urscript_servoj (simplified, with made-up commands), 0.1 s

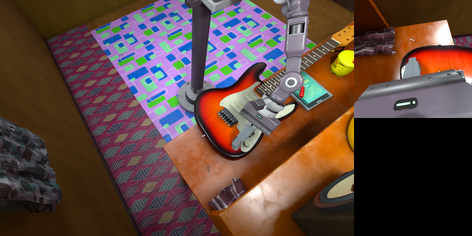R joints 1 81 -21 55 -30 35 96, 683 -276 67, 16 -61 -78, -97 -25 0, 0. Camera 796 -532 695, -43 16 -89, 46 89 -6
servoj([0.0249, 1.4221, -0.3597, 0.9663, -0.5164, 0.6118, 1.6809])
rq_move(255)

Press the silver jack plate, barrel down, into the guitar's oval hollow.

servoj([0.0179, 1.4137, -0.3626, 0.9931, -0.5218, 0.5997, 1.6935])
